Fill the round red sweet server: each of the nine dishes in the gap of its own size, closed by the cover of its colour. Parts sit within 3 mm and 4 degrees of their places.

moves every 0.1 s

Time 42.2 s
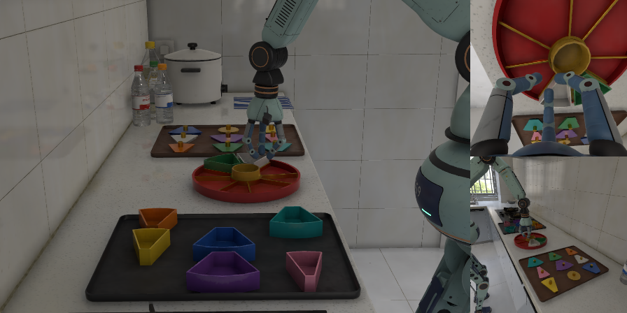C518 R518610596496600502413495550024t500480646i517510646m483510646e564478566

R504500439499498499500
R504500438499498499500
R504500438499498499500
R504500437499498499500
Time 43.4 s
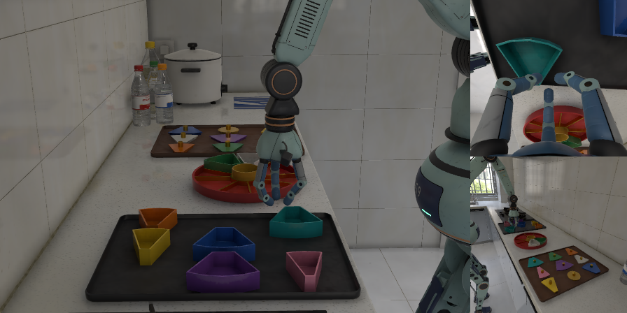C518 R522612526500600501410499543024t500480646i517510646m483510647e561471528

hold
hold
hold
R499508500t500504500i497498500m505497500
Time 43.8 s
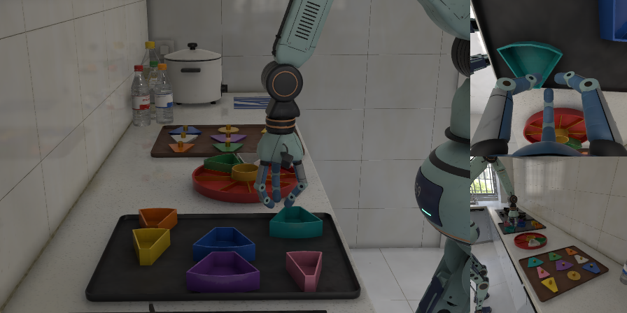C518 R523613525500600500410499543024t500480646i517510646m483510647e561472528

R500515499
R500516499t500504501m505497500
R500512500t500504500i497498500m505497499
R500508500t500505500i497498501m505497500
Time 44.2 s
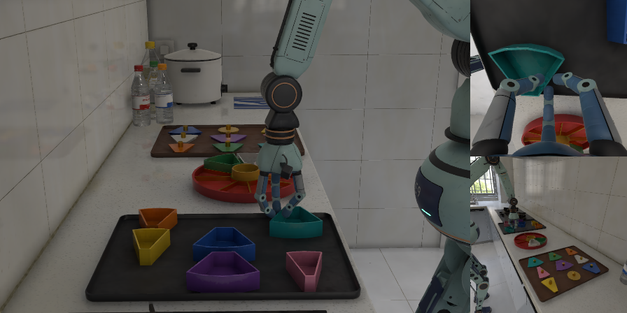C518 R522619525500600500410500543015t500484647i514508646m488507647e557476527

R500505500t500506500i497498501m505497500
Rt500505500i496498500m499500500
Rt500505500i495497500
Rt500500499i495497500
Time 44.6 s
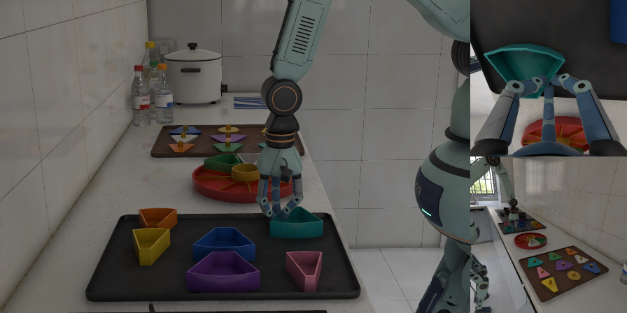C518 R522620525500600500410500543007t500490647i510506647m490506647e556477527

Ri495497499
Rt500501499m500499500
R500499500t500513494i486491490m513492492
R500493500t500523487i475485479m525485481
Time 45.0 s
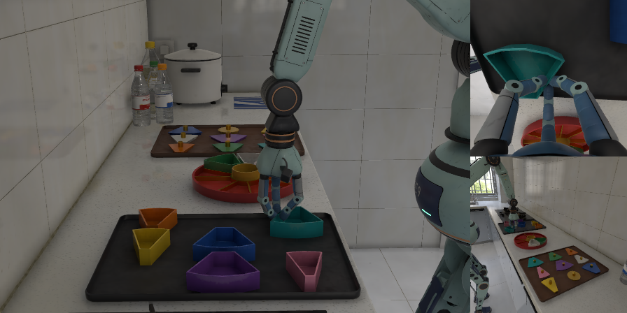C518 R522620525500600500410500543003t500490647i506505646m491505646e556477527

R500484501500499500500t500529481i470481470m531482473
R500473504500496500500i471481472m528483475
R501466510500492499500m528483475
R502474522500481499500
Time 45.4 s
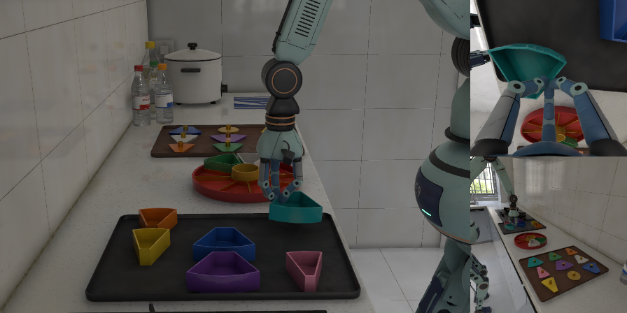C518 R523610527500600500407500538000t500492646i504505645m493505644e563469529

R502485535500470499500
R503494546500461499500
R503498552500455499500
R504500554501452499500
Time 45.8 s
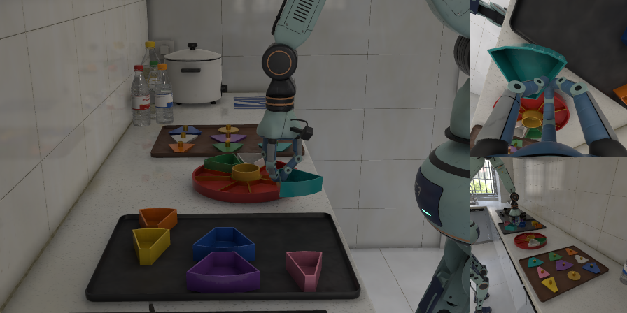C518 R524606545501600499401500483000t500492646i503505645m493505644e566467539

R504500554502453499500
R503500554502453499500
R504500554502452499500
R504500554502452499500
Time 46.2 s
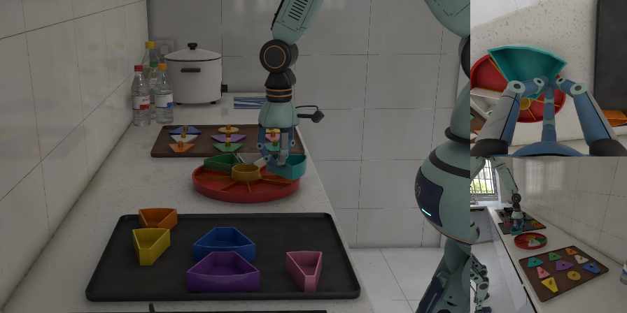C518 R526606568501600501436501423000t500492646i503505645m493505644e567468551

R504500555502452499500
R503502552502455500500
R503504545502460500500
R503505532502470500500
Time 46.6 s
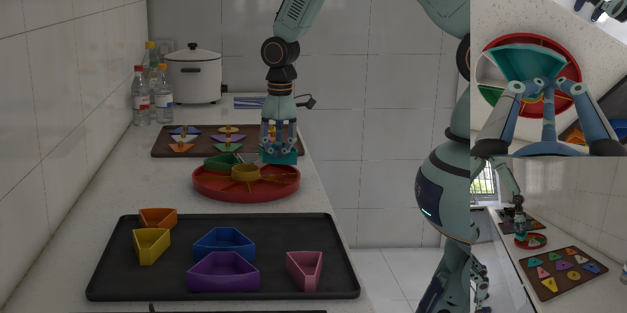C518 R527606590500600502496502400000t500492646i503505645m493505644e568471562

R502506520502481500500
R500504509502492500500
hold
hold
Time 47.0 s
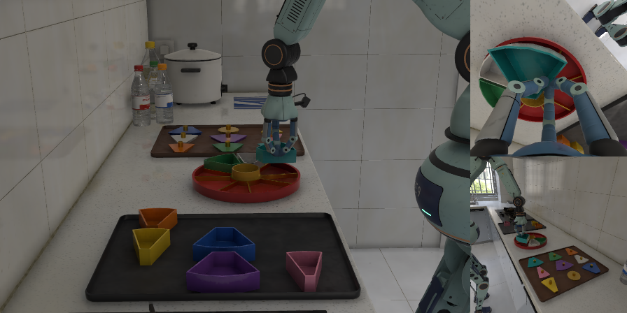C518 R528608596499600504514504401000t500492646i503505645m493505644e568473565

hold
hold
hold
hold
R501503502501496500500
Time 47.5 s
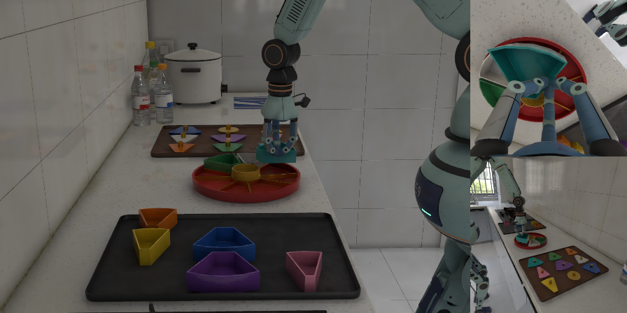C518 R528608596499600504514504401000t500492646i503505645m493505644e568473565

R501506503502492499500
R501509502
R500510500
R500509500
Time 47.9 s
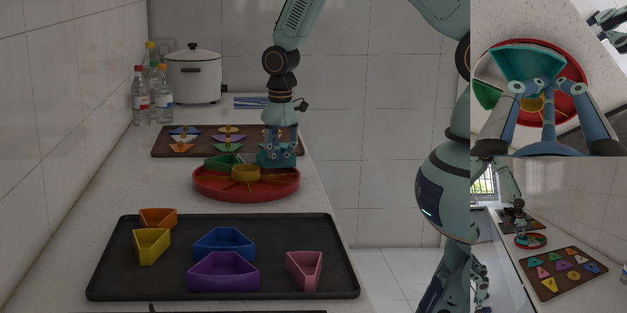C518 R528612596500600505520505402000t500492646i503505645m493505644e566475566

R500509500
R500509500
R500509500
R500509500
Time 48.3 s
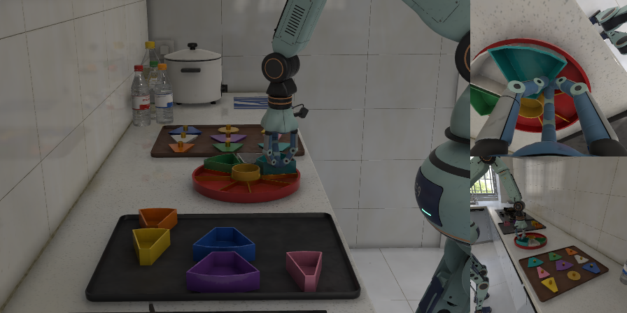C518 R528616596500600505520505402000t500492646i503505645m493505644e564478567

R500508500
R500505500
R500504500
hold
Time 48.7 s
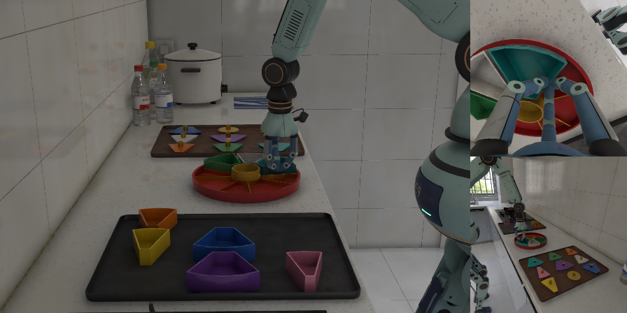C518 R528619596500600506520505402000t500492646i503505645m493505644e562480568

hold
Rt500520487i478484480m522486482
Rt500507496i492494494m508495495
Rt500499500i501500500m499500500
R500499500500501500500t500497500i503502500m497502500
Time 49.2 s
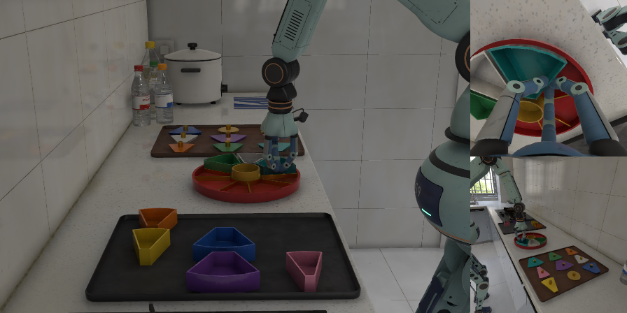C518 R528619596500600506520506402001t500491646i504506645m492505645e562480568

R500493500t500496500i504502500m496502500
R500486498500501500500t500489500i510504501m493504501
R500480489500504500500i512504501m493503502
R500480477499507500500t500493500i509503501
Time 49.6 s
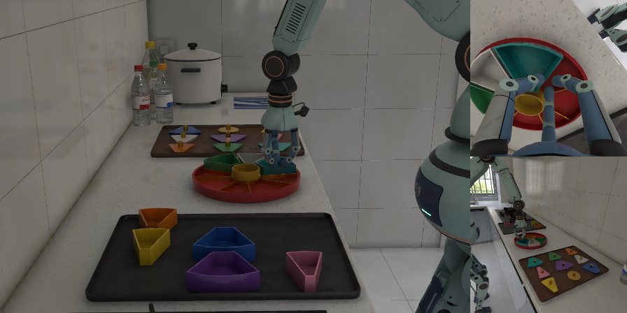C518 R528613594500600506517506402018t500481646i513510646m486509645e565476566

R499487462499512500500t500498500i505501500m496501501
R499495449499517500500i502500500
R499499442499520500500
R499500437499521500500
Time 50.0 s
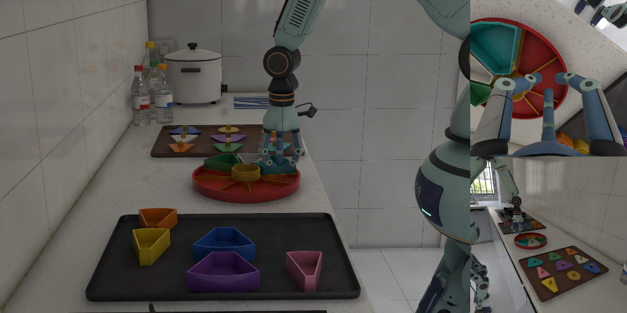C518 R528610574501600505494505400025t500479646i518510646m483510647e565471554

R499500437498521500500
R499500437498521500500
R498500438498521501500
R498501437498522501500
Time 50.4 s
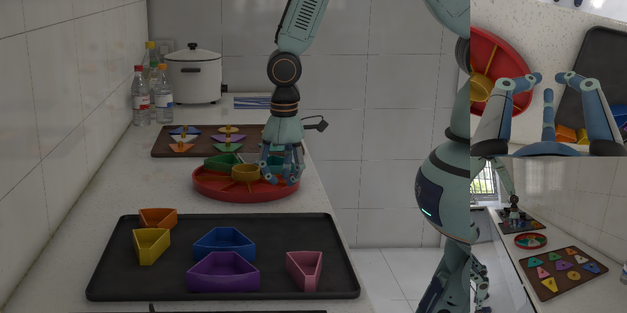C518 R527610547502600504463504407025t500479646i518510646m482510647e564469539

R499501438498521500500
R499500438498521500500
R498500438498521501500
R498500437498521501500
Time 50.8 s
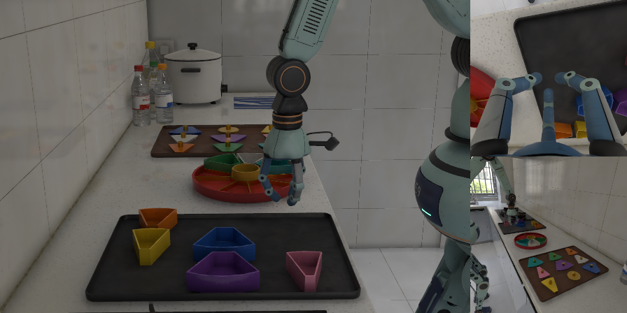C518 R527610523502600502439503421025t500479646i518510646m482510647e563469524

R499500438498521501500
R499500436498522500500
R499500437499521500500
R499501439499520501500
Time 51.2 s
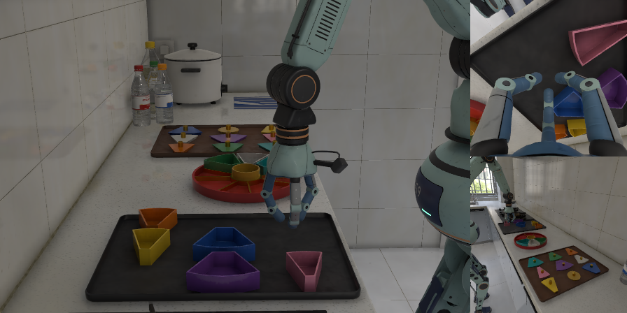C518 R526610496501600501417502444025t500479646i518510646m482510647e564471510

R498502443498519501500
R499504448498517501500
R499506462499513501500
R499507477499508500500
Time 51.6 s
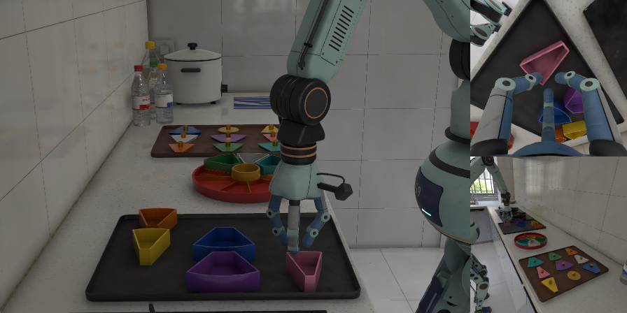C518 R526611472500600501405500470025t500479646i518510646m482510647e565476498

R499504490
R500502497499501500500
hold
R500500500
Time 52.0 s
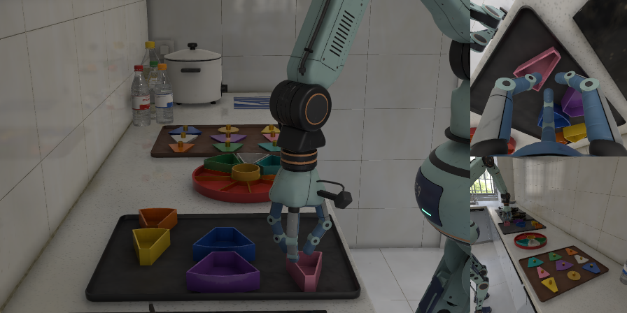C518 R526613469500600500404500473025t500479646i518510646m482510647e564477496

R499501501t500505500i497498500m504498500
R499508501
R500514502t500505500i497498500m504498500
R500516501t500505500i496498500m505498500
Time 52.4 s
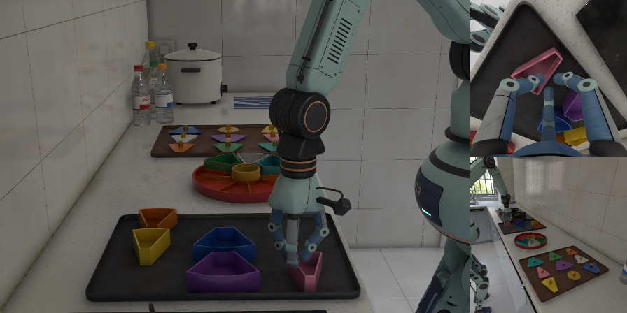C518 R526617469500600500404500473017t500484647i515509646m486508647e563479496

R500514500t500505500i496498500m504498500
R500509500t500505500i496498500m504497500
R500505501t500505500i496498500m505497500
Rt500505500i496498500m505497500
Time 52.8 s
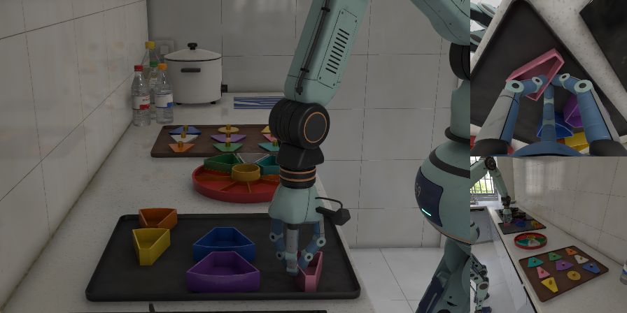C518 R525620470500600500404500473007t500490647i511507647m491506647e561482495

Rt500499500i496497500m505497500
Rt500502499i499499500m502498499
Rt500512493i488492491m514490490
Rt500523486i477486481m524484479
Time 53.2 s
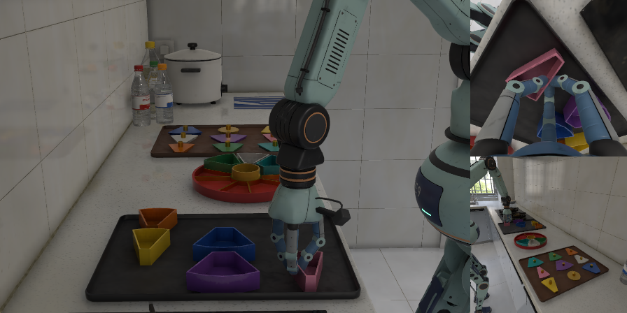C518 R525620470500600500404500473001t500491646i507505645m495505646e561482495

R500499500t500529480i470482472m530480470
R500492500i473482475m529481472
R500483500i472482474
R499472505500499500500t500526482m529481472
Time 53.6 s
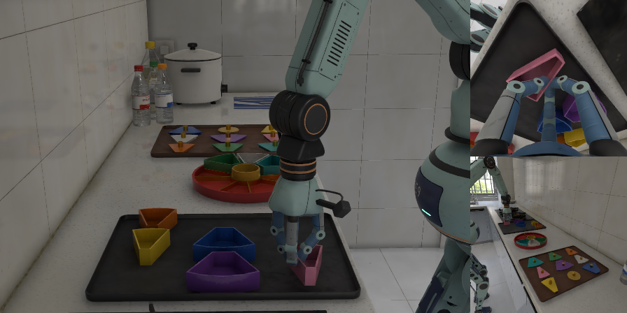C518 R525615470500600500404500473000t500492646i506505644m495505645e562480496

R496466513500497500500
R491474528500492500500
R486487542501487499500
R481495554501483499500
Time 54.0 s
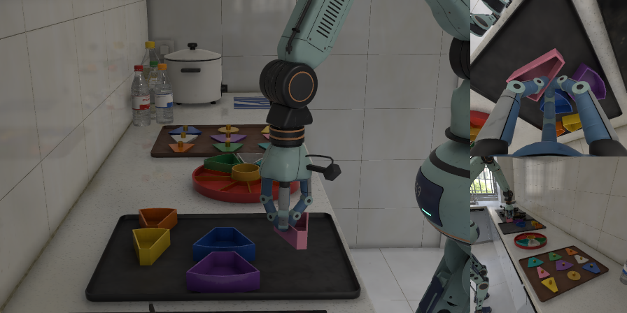C518 R521606484500600500409500459000t500492646i506505644m495505645e565472505

R480499560501482499500
R480500562501482499500
R479500562501481500500
R479500564501481500500
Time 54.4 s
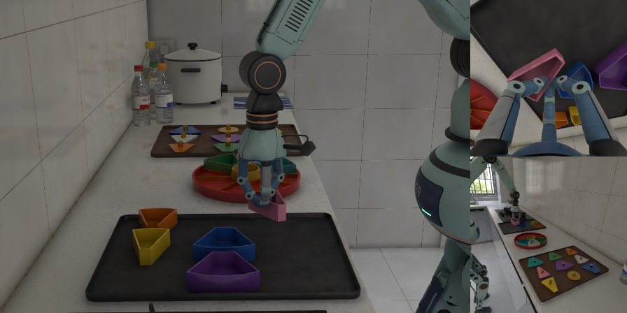C518 R512606511501600500424501435000t500492646i506505644m495505645e561472519

R479500563502481500500
R479500562502481500500
R479500563502481500500
R479500564502481500500
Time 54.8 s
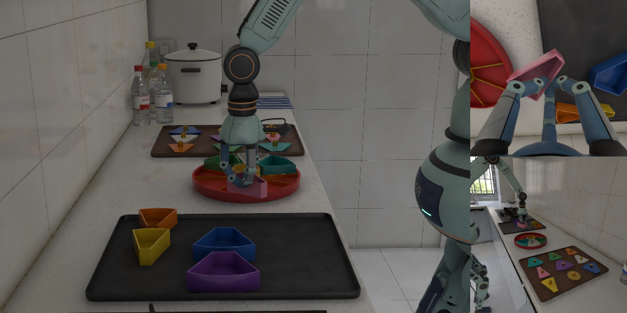C518 R503606538501600501445502417000t500492646i506505644m495505645e557475533

R479500563502481500500
R479500562501481500500
R479500562501481500500
R479500563502481500500
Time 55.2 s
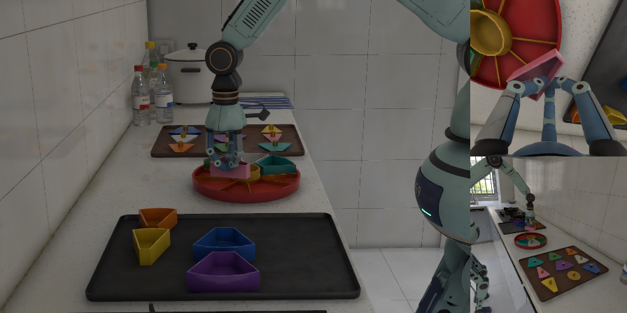C518 R495606562501600502467502406000t500492646i506505644m495505645e554481547

R479500563502481500500
R481502558502482501500
R483504552502484501500
R486505539501488500500
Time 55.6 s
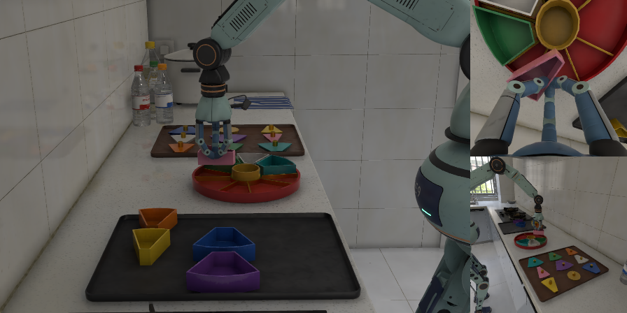C518 R487607587500600503493503400000t500492646i506505644m495505645e551490559

R491506524501493500500
R496504511501497501500
hold
hold
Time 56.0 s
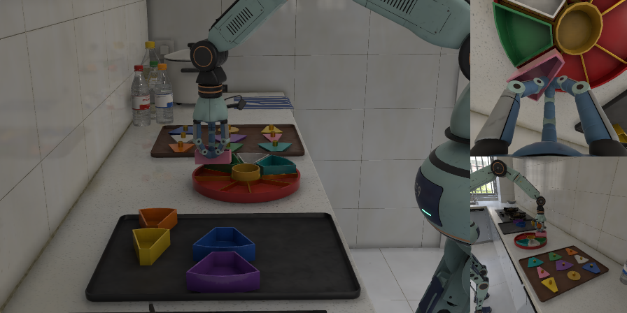C518 R485608594500600504500504400000t500492646i506505644m495505645e549495563

hold
hold
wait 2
R500508500499500501500
R499515500498500501500
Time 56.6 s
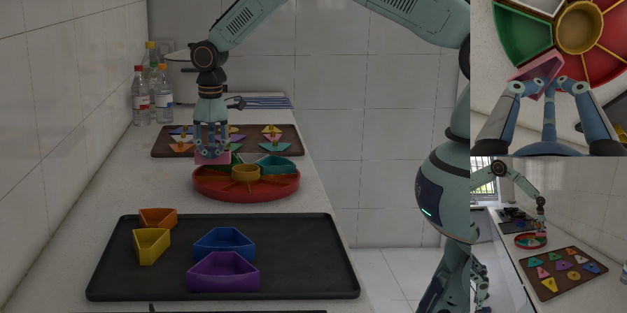C518 R485610594499600503500503400000t500492646i506505644m495505645e549495563

R499515501
R500511501
R500509500
R500509499
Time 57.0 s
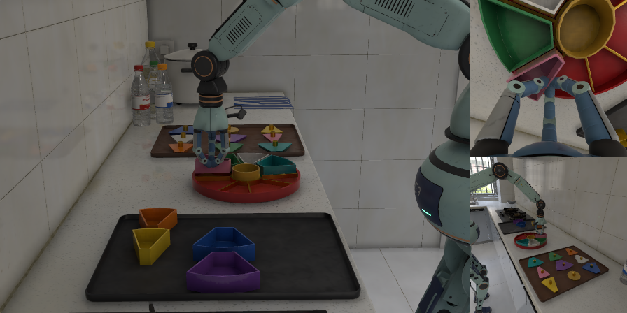C518 R485615594499600502500502400000t500492646i506505644m495505645e548499564

R500509499
R500508500
R500506500
R500504500
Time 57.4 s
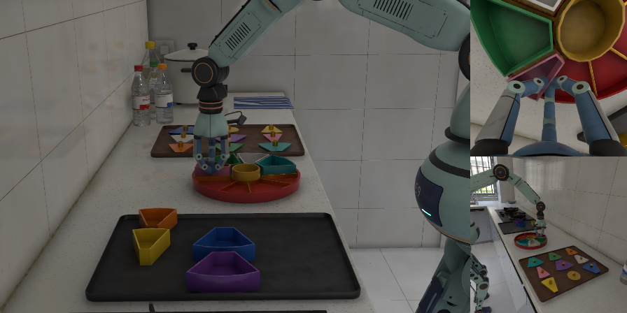C518 R485619594499600502500502400000t500492646i506505644m495505645e547501564

R500502500
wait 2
Rt500520487i478486482m523485480
Rt500507496i492495495m509494494
Rt500499500i501500500m499500500
R500498500500499500500t500497500i503502500m497501500
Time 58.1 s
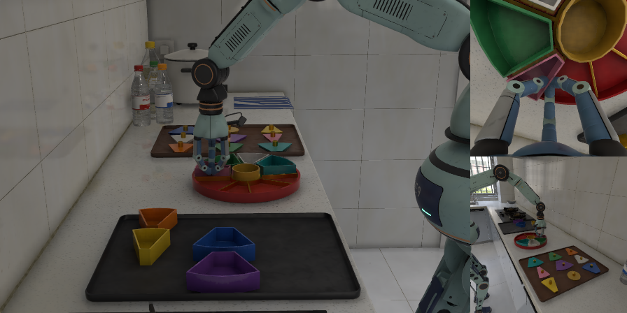C518 R485619594499600502500502400001t500491646i506506645m494506646e547501564

R500493500t500496500i504502500m496502500
R500486498500499500500t500490500i508503501m490504500
R498481489500496500500t500490500i508503502m490504501
R495479478500492500500t500493500
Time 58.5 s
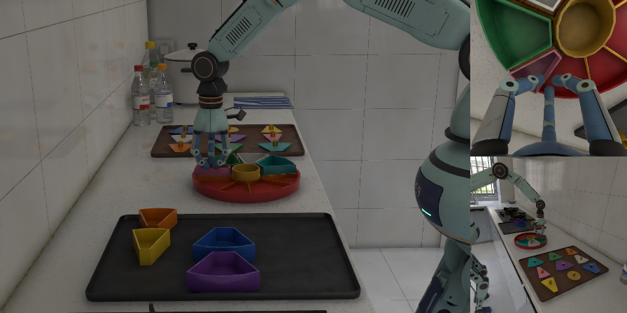C518 R484614592499600502503502400018t500481646i513508646m486509646e548497563

R493486463500486500500t500498500i504502501
R490494449499482499500
R489500443499480499500
R488501441500478500500
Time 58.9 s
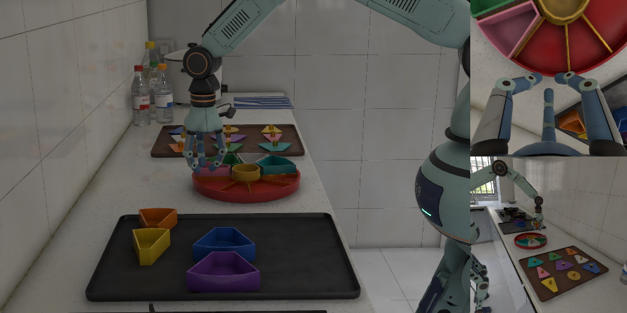C518 R480610572499600501527502404025t500479646i517510647m483510647e547493552

R488500438500477500500
R488500438499478499500
R488500439499478499500
R488500440499478500500
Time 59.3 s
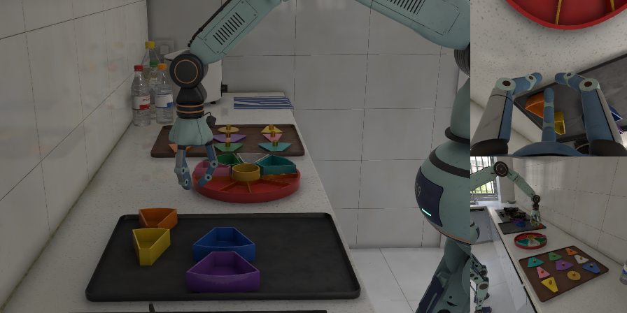C518 R475610545499600501558501419025t500479646i517510647m483510647e544494538

R488500439499478500500
R488500439500477500500
R489500440500478500500
R489501440499478500500
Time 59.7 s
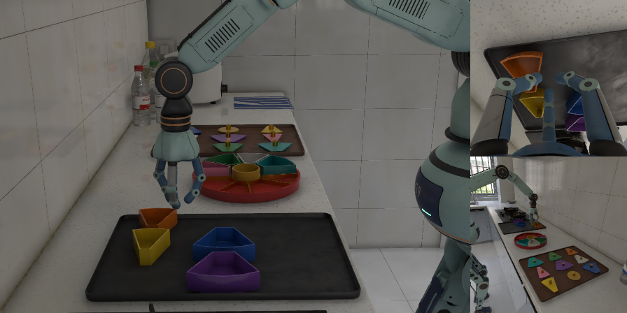C518 R470610518500600501582501443025t500479646i517510647m483510647e542498525

R489502444499480500500
R490504451500482500500
R493505463500486500500
R496506477499492500500
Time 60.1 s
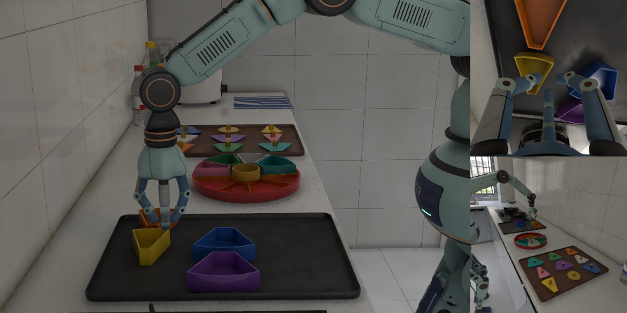C518 R466612498500600501594500467025t500479646i517510647m483510647e540507514

R498504490499496500500
hold
hold
R498507501t500505500i496497500m505497500
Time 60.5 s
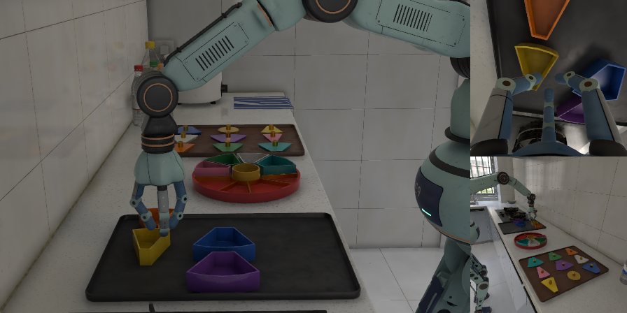C518 R465613495500600500596500470025t500479646i517510647m483510647e540508513

R496515501
R497517501t500505500i496497500m505497500
R499515501t500505500i495497500m505497500
R500509500t500505500i495497500m505497500
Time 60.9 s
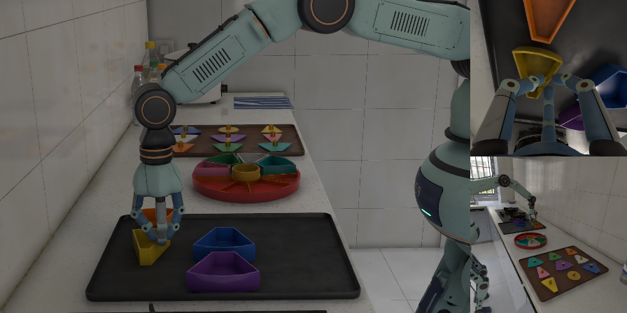C518 R464619495500600500595500470013t500485647i513507647m488507647e538514513

R500505500t500505500i495497500m505497500
R500502500t500505500i495497499m505496499
Rt500501500i495497499m501499499
Rt500499499i495497499
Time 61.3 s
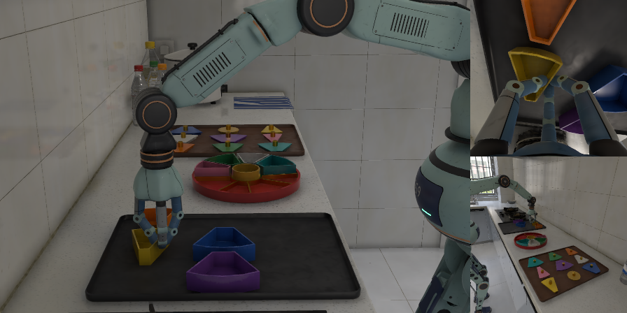C518 R464620495500600500595500470004t500488647i507505647m492505647e538514513

Rt500502499i499498499m502498499
Rt500513493i488492491m515490490
R500499500t500523487i476485479m527484479
R500492500t500529481i469481470m532481470
R500484500500501500500i470482471m531481471
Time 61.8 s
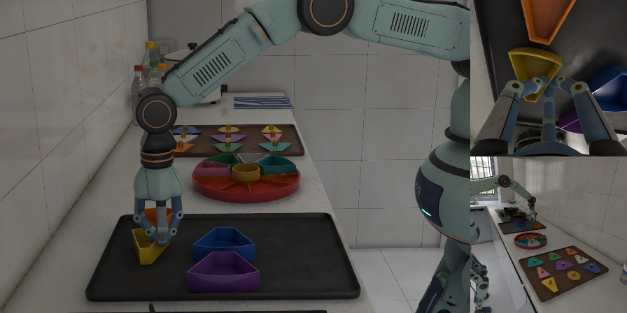C518 R464620495500600500595500470000t500491646i506504645m495504645e538514513

R502473503500502500500t500527482
R506467508500505500500
R514473520500511500500
R523484532500518500500
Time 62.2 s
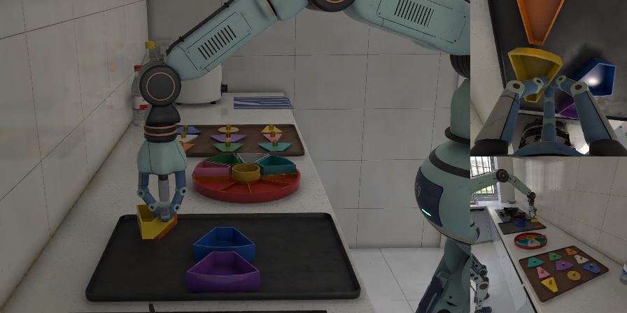C518 R467608499500600500592500462000t500492646i505504645m495504645e541502515

R530493543500524500500
R534498549501527500500
R535500551501528500500
R536499552501529500500
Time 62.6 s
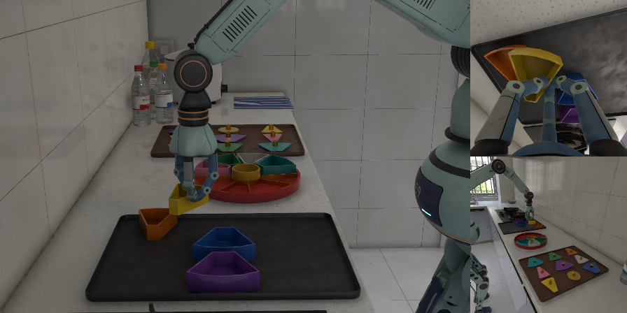C518 R481606519499600501571501430000t500492646i505504645m495504645e548487525

R536499551501529500500
R536500551501529500500
R536500552501529500500
R536499552501529499500
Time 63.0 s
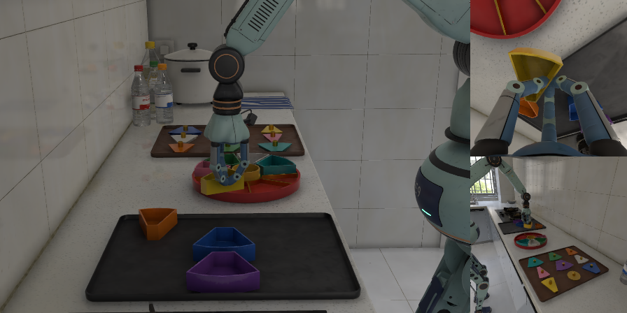C518 R497606542498600502534502406000t500492646i505504645m495504645e555478537

R535499550501528499500
R536500551501529499500
R536500552501529500500
R535500550501528500500
